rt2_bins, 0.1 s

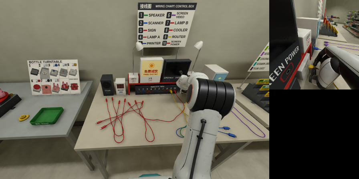R 737 -353 32, 51 -3 -86, -6 -100 0, 1, tips 25 50 154, 26 81 157, 9 64 89, -14 61 79, -31 59 72. Base. Head -3 37. Camera 28 151 622, 80 -4 -60, -5 -100 0

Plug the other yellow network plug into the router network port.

0 129 128 128 128 128 128 255 128 128 128 128 128 128 128 128 128 128 128 128 128 128 128 128 128 128 128 128
